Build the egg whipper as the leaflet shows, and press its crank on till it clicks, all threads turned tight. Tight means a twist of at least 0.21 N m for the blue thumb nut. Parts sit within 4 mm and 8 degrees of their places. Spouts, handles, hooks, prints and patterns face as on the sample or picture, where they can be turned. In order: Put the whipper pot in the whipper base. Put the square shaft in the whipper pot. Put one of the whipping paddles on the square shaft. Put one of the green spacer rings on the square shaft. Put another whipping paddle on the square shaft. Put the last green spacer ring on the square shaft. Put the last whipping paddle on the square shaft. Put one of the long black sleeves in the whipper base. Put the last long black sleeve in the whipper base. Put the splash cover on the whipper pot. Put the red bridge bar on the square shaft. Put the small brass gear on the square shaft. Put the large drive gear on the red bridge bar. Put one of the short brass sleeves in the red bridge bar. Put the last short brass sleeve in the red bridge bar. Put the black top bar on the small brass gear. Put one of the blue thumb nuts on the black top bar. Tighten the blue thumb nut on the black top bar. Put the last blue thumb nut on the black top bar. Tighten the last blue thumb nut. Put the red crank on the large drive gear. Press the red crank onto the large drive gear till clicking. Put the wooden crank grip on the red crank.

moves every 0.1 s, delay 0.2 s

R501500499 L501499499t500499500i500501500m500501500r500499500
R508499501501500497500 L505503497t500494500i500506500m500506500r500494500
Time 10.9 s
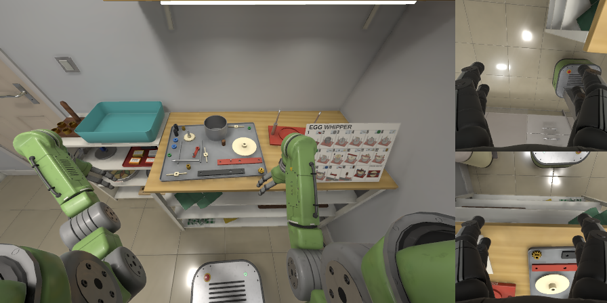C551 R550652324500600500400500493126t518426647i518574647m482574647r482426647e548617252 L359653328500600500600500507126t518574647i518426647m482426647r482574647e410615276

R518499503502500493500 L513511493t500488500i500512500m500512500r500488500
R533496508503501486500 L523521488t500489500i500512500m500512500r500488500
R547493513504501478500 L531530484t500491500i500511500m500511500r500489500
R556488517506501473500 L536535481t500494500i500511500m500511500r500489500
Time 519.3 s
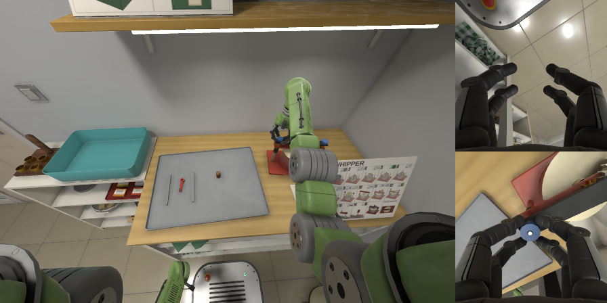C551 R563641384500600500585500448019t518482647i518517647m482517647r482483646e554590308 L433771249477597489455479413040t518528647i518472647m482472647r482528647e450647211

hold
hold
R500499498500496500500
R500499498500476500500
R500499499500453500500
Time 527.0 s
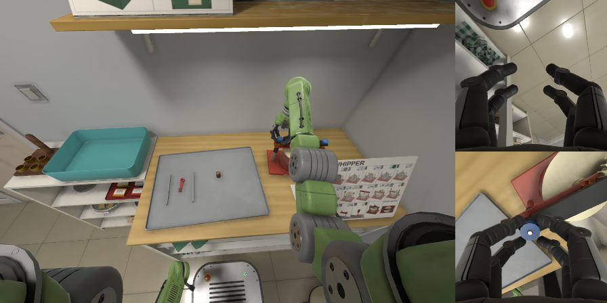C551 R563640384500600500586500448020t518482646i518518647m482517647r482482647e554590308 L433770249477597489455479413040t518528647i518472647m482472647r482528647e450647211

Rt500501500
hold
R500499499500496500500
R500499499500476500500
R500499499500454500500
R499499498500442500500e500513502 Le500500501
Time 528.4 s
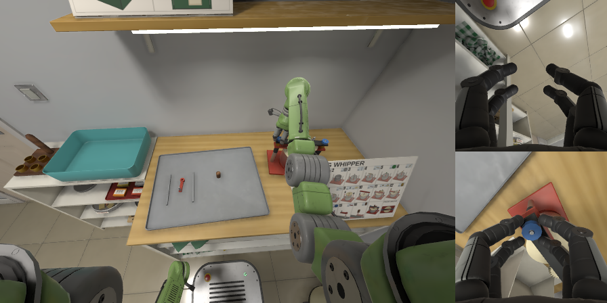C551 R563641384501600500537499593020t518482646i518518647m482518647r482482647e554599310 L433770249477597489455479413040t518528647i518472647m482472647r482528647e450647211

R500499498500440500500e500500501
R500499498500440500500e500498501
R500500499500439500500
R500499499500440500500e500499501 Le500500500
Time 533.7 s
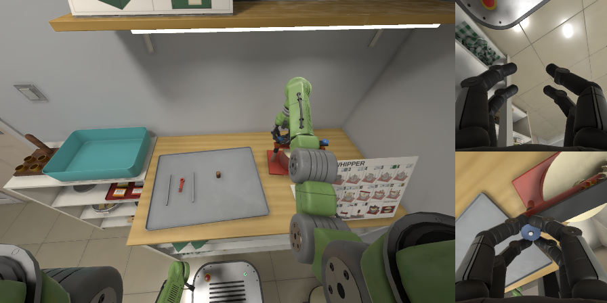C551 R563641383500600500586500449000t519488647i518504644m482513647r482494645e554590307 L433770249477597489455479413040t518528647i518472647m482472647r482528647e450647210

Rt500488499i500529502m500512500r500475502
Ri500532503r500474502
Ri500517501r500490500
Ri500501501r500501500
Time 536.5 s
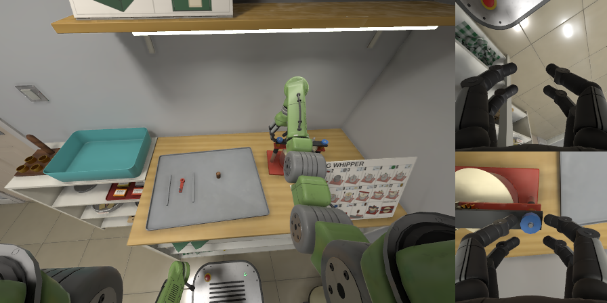C551 R562642388500600500401500485037t519474646i518526647m482526647r482474646e554601314 L433771249477597489455479413040t518528647i518472647m482472647r482528647e450647212

Rt500511500i500488500m500488500r500512500
R500499499500500500500t500503500i500494499m500494499r500506499
R500500499t500517493i500475489m500475489r500525489
Rt499532481i500455470m500459471r500541472
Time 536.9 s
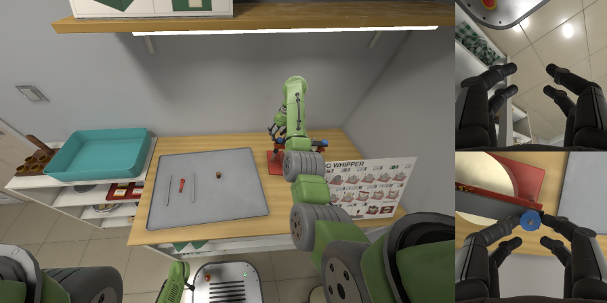C551 R562641388500600500402500480024t519480647i518520647m482518647r482482647e554601315 L433771249477597489455479413040t518528647i518472647m482472647r482528647e450647212

Rt499541472i500447455m500453459r500547460
Rt500539473i500447456m500463467r500537468
Rt501541473i500445455m500461468r500539468
hold
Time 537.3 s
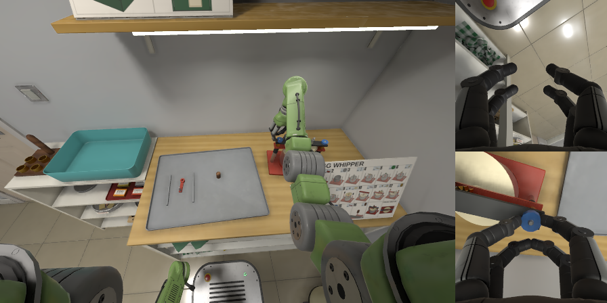C551 R562642388500600500402500480020t518482645i518518645m482504639r482495640e554601314 L433771249477597489455479413040t518528647i518472647m482472647r482528647e450647212

R499498499500501500500m500462468
R500498499500507500500
R501498499500513500500
R502498499501516500500
R502498499501515500500
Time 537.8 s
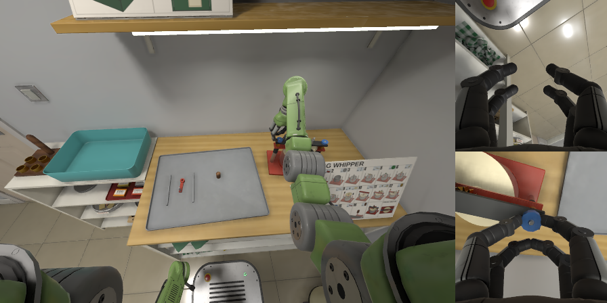C551 R562642388500600500401500485020t519482645i518519646m482504640r482495640e554600314 L433771249477597489455479413040t518528647i518472647m482472647r482528647e449647212

R501498499500510499500
hold
R499498499500503500500
hold
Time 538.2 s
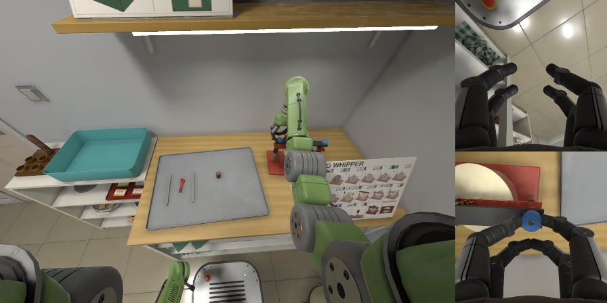C551 R563642388500600500400500501021t518482645i518519646m482504640r482495640e555600314 L433771249477597489455479413040t518528647i518472647m482472647r482528647e450647212

hold
R499498499500497500500t501532482i500454470m500469477r500532477
R498498499500494500500t500512496i500482494m500488494r500512494
R498498499500496499500t500499500i500500501m500500501r500500501
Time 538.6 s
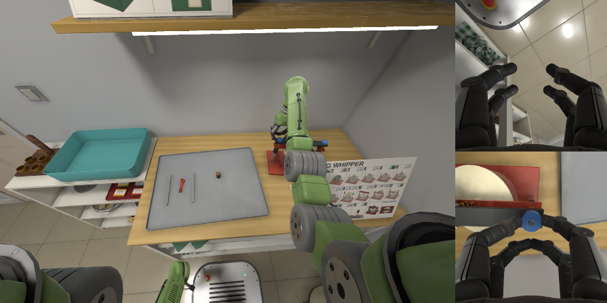C551 R562642388500600500400500501021t518482645i518519646m482504640r482495640e555600314 L433771249477597489455479413040t518528647i518472647m482472647r482528647e449647212

Rt500499500i500501500m500501500r500499500
Rt500499499i500501499m500501499r500499499
Rt500499499i500502499m500501499r500499499
Rt500495500i500505500m500507501r500493501
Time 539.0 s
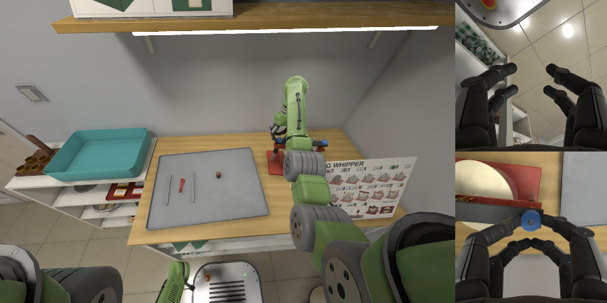C551 R562641388500600500400500495026t518479646i518521647m482506642r482492642e554600314 L433771249477597489455479413040t518528647i518472647m482472647r482528647e450647212

R500499499t501493500i500506500m500514503r500487503
Rt501494501i500504500m500516504r500486504
Rt500498501m500513504r500488504
Rt500501501m500508503
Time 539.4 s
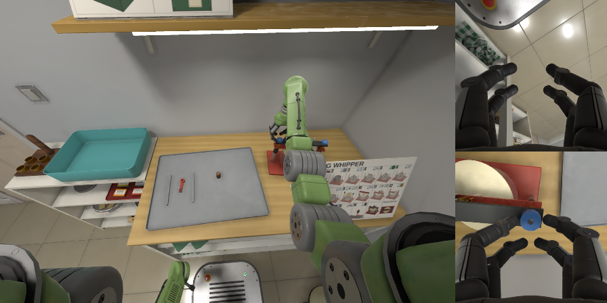C551 R562641388501600500400501496037t518473646i518526646m482517644r482482644e554600314 L433771249477597489455479413040t518528647i518472647m482472647r482528647e450647212

Rr500496501
Rm500503500
Rm500502500r500498500
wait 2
R500491498
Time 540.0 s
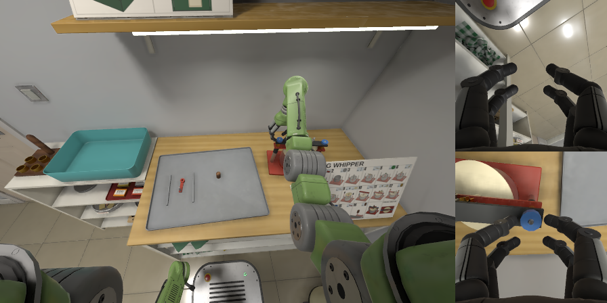C551 R562642388501600500400501496037t518474647i518526646m482526646r482474646e554600314 L433771249477597489455479413040t518528647i518472647m482472647r482528647e450647212

R500484498
R500489499
R499499499
R500498499
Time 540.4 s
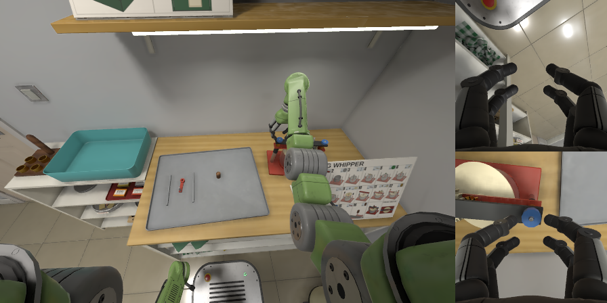C551 R562638388501600500400501496037t518474647i518526646m482526646r482474646e555597315 L433771249477597489455479413040t518528647i518472647m482472647r482528647e450647212

R500489499e500487500 Le500500500
R500484499e500482500 Le500500499
R499485498e500485501
R500490498e500492501
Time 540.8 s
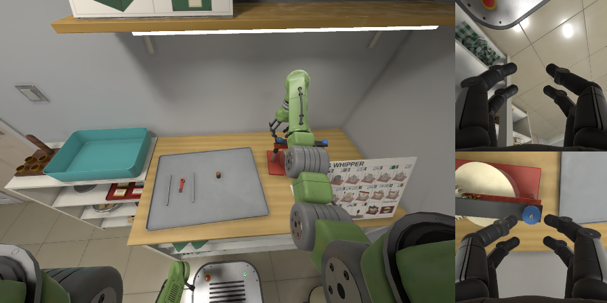C551 R562635388500600500400500496037t518474647i518526646m482526646r482474646e554593314 L433771249477597489455479413040t518528647i518472647m482472647r482528647e450647212

Re500497501
hold
hold
hold
hold
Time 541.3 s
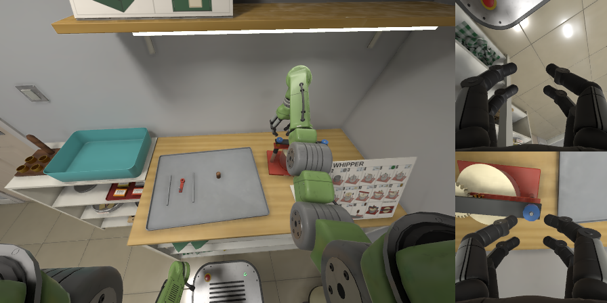C551 R562633388501600500400501496037t518474647i518526646m482526646r482474646e555592314 L433771249477597489455479413040t518528647i518472647m482472647r482528647e450647212

Rt500498501i500503501m500503501r500497501
Rt500486504i500514504m500514504r500486504
Rt500469504i500531504m500531504r500469504
Rt500462500i500541500m500540500r500460500
Rt500467496i500535496m500535496r500465496
Rt500480496i500521496r500479496
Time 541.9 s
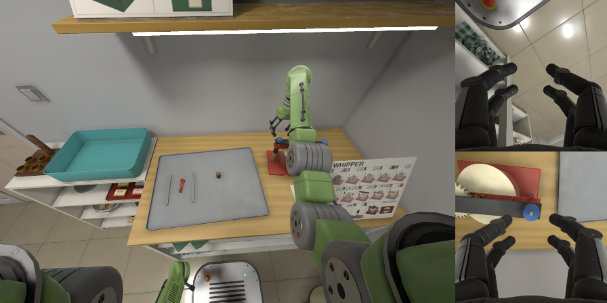C551 R563633388501600500400501496078t518452651i518546651m482546651r482454651e555592314 L433771249477597489455479413040t518528647i518472647m482472647r482528647e450647212

hold
Rt500497499m500503499
hold
B500504500
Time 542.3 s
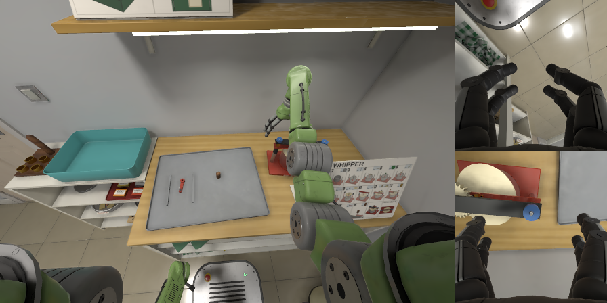C551 R562633388501600500400501496126t518426647i518574647m482574647r482426647e555592314 L433771249477597489455479413040t518528647i518472647m482472647r482528647e450647212

B500515500
B500529501
B500536501
B500531501
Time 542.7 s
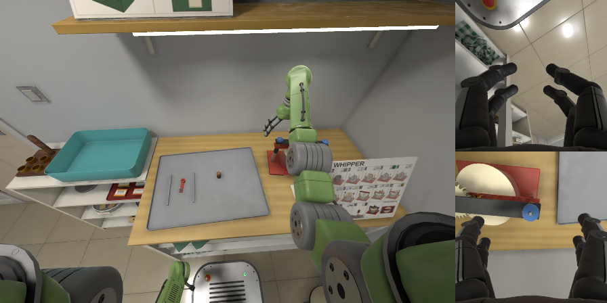C551 R561633388500600500400500496126t518426646i518574647m482574646r482426647e550592314 L431771249476596489455479413040t518528647i518472647m482472647r482528647e445647212

B500517501
hold
hold
R513503499500500502500
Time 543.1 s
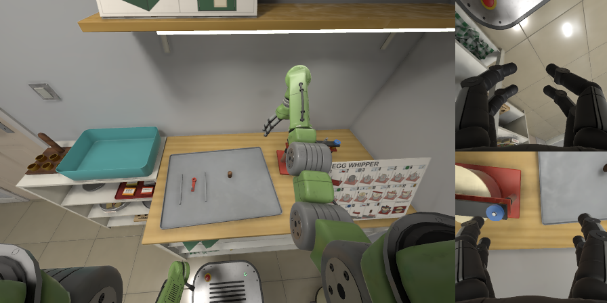C551 R564632388502600500400502496126t518426646i518574647m482574646r482426647e560592315 L437772249478597489455480413040t518528647i518472647m482472647r482528647e455647212

R503500499
hold
hold
hold
